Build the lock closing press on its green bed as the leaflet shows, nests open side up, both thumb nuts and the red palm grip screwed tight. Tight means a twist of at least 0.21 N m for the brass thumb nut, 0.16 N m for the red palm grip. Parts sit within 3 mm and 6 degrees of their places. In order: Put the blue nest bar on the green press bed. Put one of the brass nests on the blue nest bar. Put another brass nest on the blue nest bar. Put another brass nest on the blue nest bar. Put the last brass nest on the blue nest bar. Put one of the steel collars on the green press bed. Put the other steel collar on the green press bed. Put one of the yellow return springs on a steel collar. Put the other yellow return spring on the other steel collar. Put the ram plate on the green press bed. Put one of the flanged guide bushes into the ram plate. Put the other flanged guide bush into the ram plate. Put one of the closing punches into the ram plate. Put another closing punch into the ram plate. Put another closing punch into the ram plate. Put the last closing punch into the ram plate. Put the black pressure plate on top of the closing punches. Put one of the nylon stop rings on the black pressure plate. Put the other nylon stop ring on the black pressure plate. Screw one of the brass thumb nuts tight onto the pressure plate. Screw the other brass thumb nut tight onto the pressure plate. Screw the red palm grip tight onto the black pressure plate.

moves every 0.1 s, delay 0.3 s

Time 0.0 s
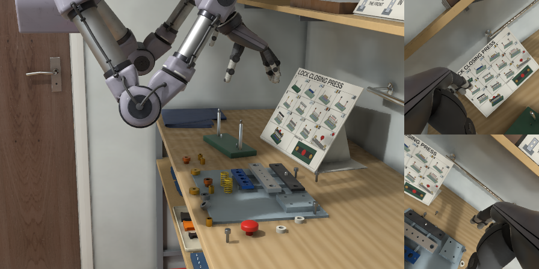C516 R531567604500600501599500517096t515488623i526605624m505606625r484606622l460602603e466578562 L522560735500600500401500483096t515512623i526395624m505394625r484394622l460398603e447572718

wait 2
Rr501490501l500498501
Rr504458494l505476507
Rr505437467l511447495
Rr504448447l512439467
Rr501476456l507460453
Rr500495478l502488465
Rr500499493l499501484
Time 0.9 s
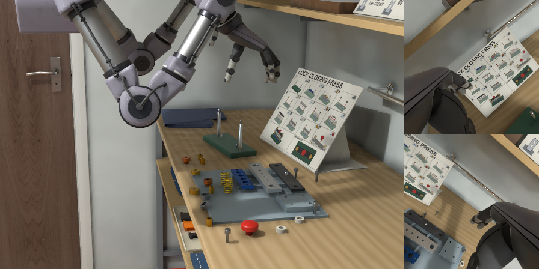C516 R531567604500600501599500517096t515488623i526605624m505606625r488564615l466576610e466578562 L522560735500600500401500483096t515512623i526395624m505394625r484394622l460398603e447572718

Rr500500495l500501494
Rt500503501i500497501m500496500 L493506499
Rt500507501i499493501m500493500l500500498 L483515497
Rt500510501i499490501m500490500 L472526496
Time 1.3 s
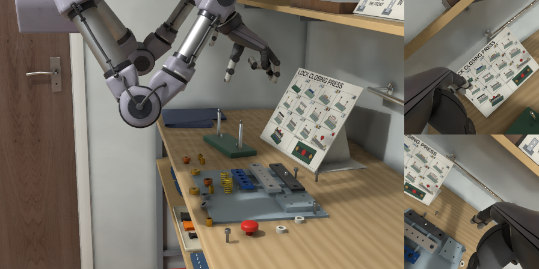C516 R531567604500600501599500517096t515488623i526605624m505606625r489539570l473537563e466578562 L522560735500600500401500483096t515512623i526395624m505394625r484394622l460398603e447572718

Rt500511501i499490500m500489500 L465533495
Rt500511500i499490500m500489500 L460536494
Rt500511500i499490500m500489500 L458538493
Rt500511500i499489500m500489500 L460537493
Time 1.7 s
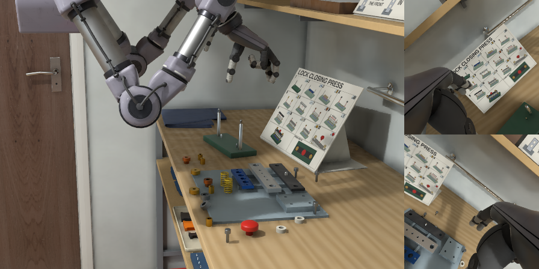C516 R531567604500600501599500517089t515494624i525598626m505600625r489540566l473538560e466578562 L516566734500600500401500483096t515512623i526395624m505394625r484394622l460398603e438577720

Rt500511500i499490500m500489500 L459538493
Rt500511500i499490500m500489500 L460537494
Rt500503500i500499500m500498500 L460537494
Rt501514498i499492499m500493498r500500498l500500498 L461536494
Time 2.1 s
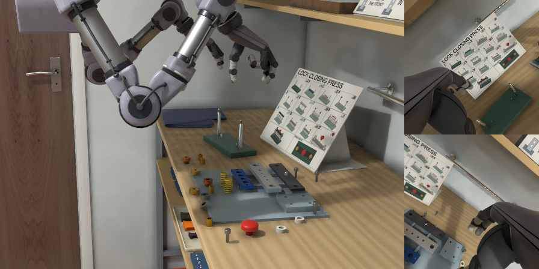C516 R531567604500600501599500517063t515508625i524585626m505586625r489540566l473538560e466578562 L499582732500600501401500483096t515512623i526395624m505394625r484394622l460398603e409582725

Rt500499500i500497500m500498500r500500499l500500499 L460536494
Rt500502500m500497500l500500501 L463534494
Rt500507499i500496499m500496500l500500501 L469528495
Rt500501500i500500499m500499500r500500501 L481518497
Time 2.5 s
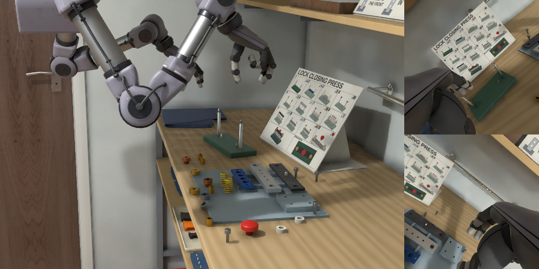C516 R531567604500600501599500517045t515517624i523578626m505577625r489540566l473538559e466578562 L481598730500600500401500483096t515512623i526395624m505394625r484394622l460398603e380576729

Ri500501500 L492508499
Ri500502501
hold
L500500500
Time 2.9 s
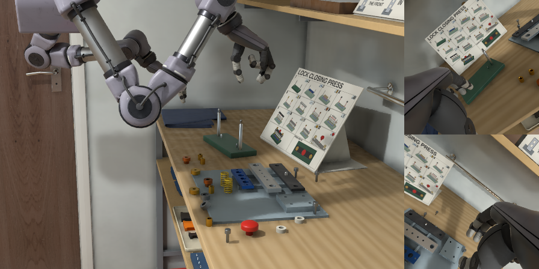C516 R531567603500600501599500517033t516524624i523572625m505572625r489540566l473538560e466578562 L468609728500600500401500483096t515512623i526395624m505394625r484394622l460398603e363568727

B499503503
B498512510
B495523520
B492535530
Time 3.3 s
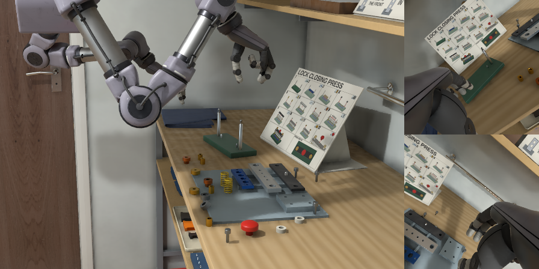C516 R531567604500600501599500517038t515520624i523574626m505574625r489540566l473538560e466578562 L468610728500600500401500483096t515512623i526395624m505394625r484394622l460398603e363568727

B490545539
B488553545
B486559551
B484563555
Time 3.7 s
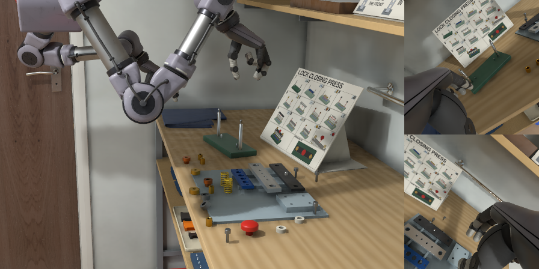C516 R529567618500600501597500522038t515520624i523574626m505574625r489540566l473538560e466578574 L459610739500600500403500478096t515512623i526395624m505394625r484394622l460398603e354569733

B484563555
B484563555
B485560553
B486556549
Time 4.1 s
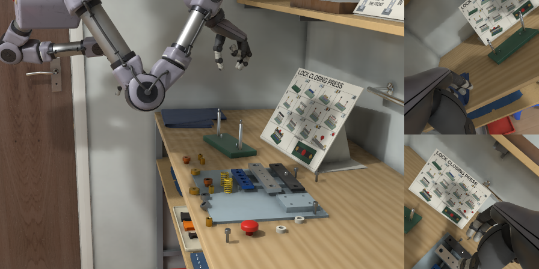C516 R518567660499600501593500537038t515520624i523574626m505574625r489540566l473538560e463578606 L432610770500600500407500464096t515512623i526395624m505394625r484394622l460398603e329568748

B488550543
B491540535
B493529526
B496518516
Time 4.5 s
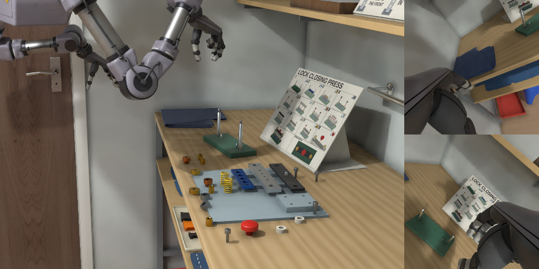C516 R501567702499600501586500551038t515520624i523574626m505574625r489540566l473538560e454578640 L398610796500600500414500449096t515512623i526395624m505394625r484394622l460398603e300568758

hold
hold
hold
hold
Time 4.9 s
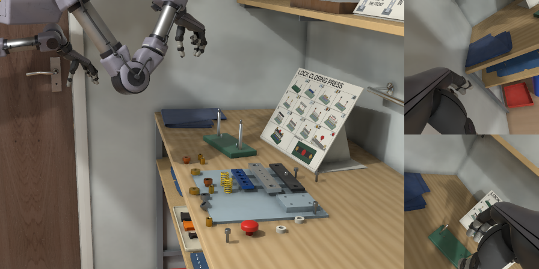C516 R488567723499600501582500558038t515520624i523574626m505574625r489540566l473538560e448578657 L379610808500600500418500442096t515512623i526395624m505394625r484394622l460398603e284568762

hold
hold
hold
hold
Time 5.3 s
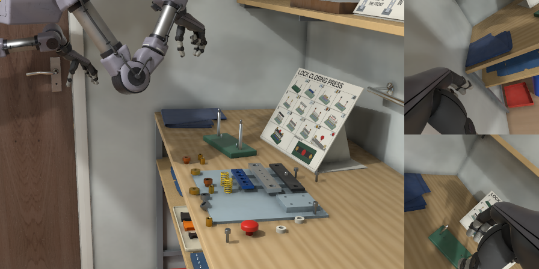C516 R489567722499600501582500558038t515520624i523574626m505574625r489540566l473538560e448578657 L379610808500600500418500442096t515512623i526395624m505394625r484394622l460398603e284568762

R499500501501500500500
R498500503504501501500
R497500506506502502500
R496500508508502503500
R494499511511502504500
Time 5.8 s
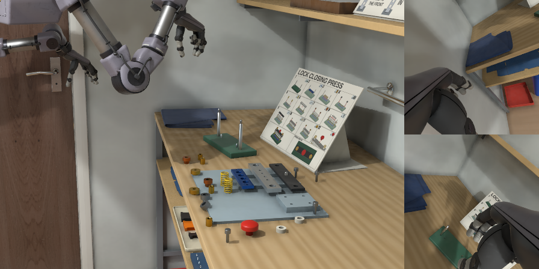C516 R489567723499600502582499558038t515520624i523574626m505574625r489540566l473538560e448578657 L379610808500600500418500442096t515512623i526395624m505394625r484394622l460398603e284568762

R492498512514503506500
R489497514516504508500
R487495515519504510500
R485493515521505513500
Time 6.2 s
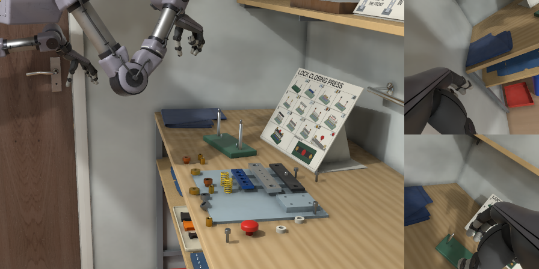C516 R486567727495599516584496555038t515520624i523574626m505574625r489540566l473538560e447579655 L379610808500600500418500442096t515512623i526395624m505394625r484394622l460398603e284568762

R483489515523506516500
R482486515524506519500
R481482514526506523500
R480478511528506528500
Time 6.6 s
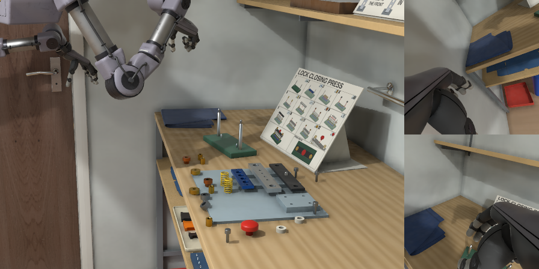C516 R480564735482588544588495547038t515520624i523574626m505574625r489540566l473538560e444580650 L379610808500600500418500442096t515512623i526395624m505394625r484394622l460398603e284568762

R481473507528507532500
R484469503529507536500
R488465498530507540500
R493463492530506546500
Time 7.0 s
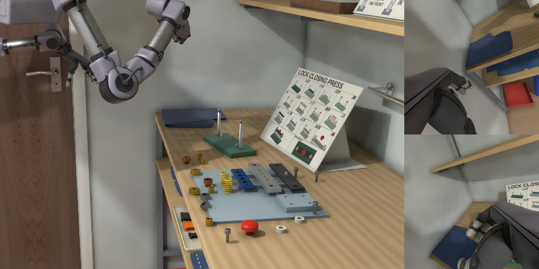C516 R471554742462554575591511539039t515520624i523574626m505574625r489540566l473538560e441581643 L379610808500600500418500442096t515512623i526395624m505394625r484394622l460398603e284568762

R500462487530505550500
R508463481529505553500
R517466476529504557500
R526472470530503560500
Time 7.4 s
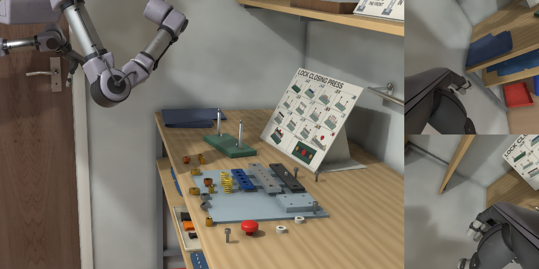C516 R466536741456490589577546543039t515520624i523574626m505574625r489540566l473538560e437582634 L379610808500600500418500442096t515512623i526395624m505394625r484394622l460398603e284568762

R535481467530503562500
R541490463530503564500
R545501461530503563500
R549513459532503565500
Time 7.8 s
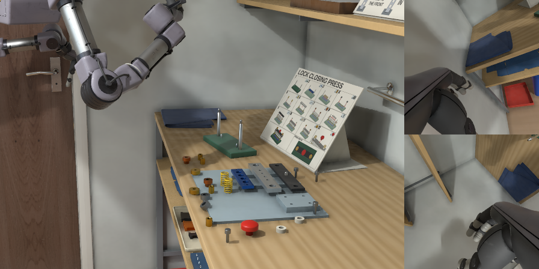C516 R477520729498431572528569567039t515520624i523574626m505574625r489540566l473538559e432580624 L379610808500600500418500442096t515512623i526395624m505394625r484394622l460398603e284568762

R546522460533505562500
R535523458536511553500
R521523454537518544500
R513530452536522541500e451520522
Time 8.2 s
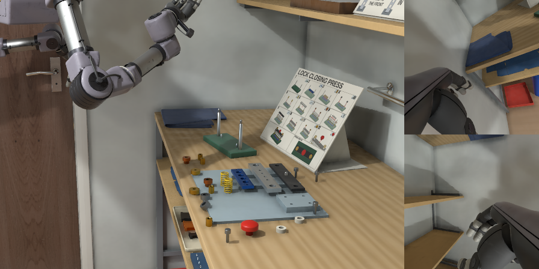C516 R499523711568437538479533592039t515520624i523574626m505574625r489540566l473538559e427578614 L379610808500600500418500442096t515512623i526395624m505394625r484394622l460398603e284568762

R511539454533523540500e458515523
R511547458530521539500e467512524
R513555468528518540500e481510524
R512559481525514539500
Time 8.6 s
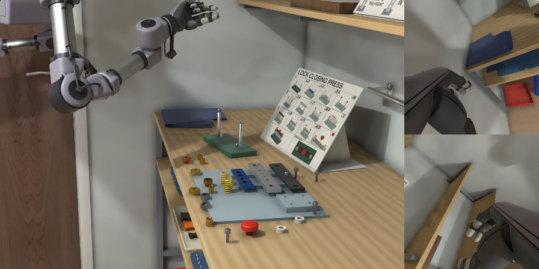C516 R509536690599486495501471596039t515520624i523574626m505574625r489540566l473538559e413582617 L379610808500600500418500442096t515512623i526395624m505394625r484394622l460398603e284568762

R507559491522512539500
R498558499519510538500
R490555506517508537500
R484550510514506535500
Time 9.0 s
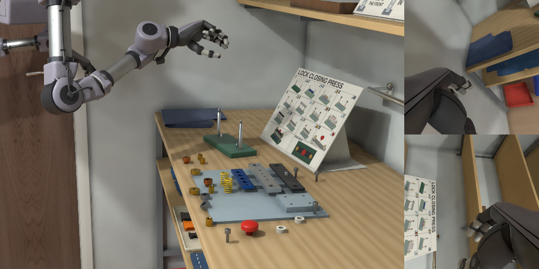C516 R514562677585547479546450573039t515520624i523574626m505574625r489540566l473538559e405586624 L379610808500600500418500442096t515512623i526395624m505394625r484394622l460398603e284568762

R479543512511504533500
R476537514509502530500
R481528515507500526500
R493517513505499520500
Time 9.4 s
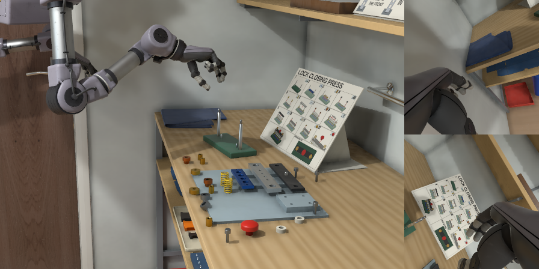C516 R508586680547587488575467556039t515520624i523574626m505574625r489540566l473538559e407588631 L379610808500600500418500442096t515512623i526395624m505394625r484394622l460398603e284569762

R504508510503498514500
R506504508502497511500
R504503507501497509500
R503502505501498507500
